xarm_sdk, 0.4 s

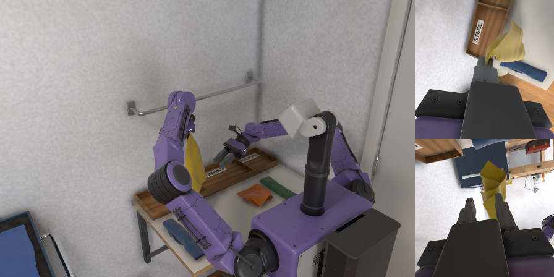R 597 -67 225, -1 91 -42, -100 -1 0, 36. L 579 116 410, 47 -22 -85, -88 -13 -45, 2. Base. Camera -462 694 1001, 74 -49 -45, -57 -82 -3
right.set_servo_cartesian([596.5, -66.9, 224.6, 179.6, 65.2, -89.8])
right.set_gripper_position(328)
left.set_servo_cartesian([578.9, 116.2, 410.0, -152.0, -15.1, -89.3])
left.set_gripper_position(17)
base.move(0.0, 0.0, 0.0)

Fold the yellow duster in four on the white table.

right.set_servo_cartesian([593.7, -65.7, 225.4, 179.6, 65.2, -89.3])
left.set_servo_cartesian([580.8, 115.0, 408.3, -152.1, -15.1, -92.3])
left.set_gripper_position(0)
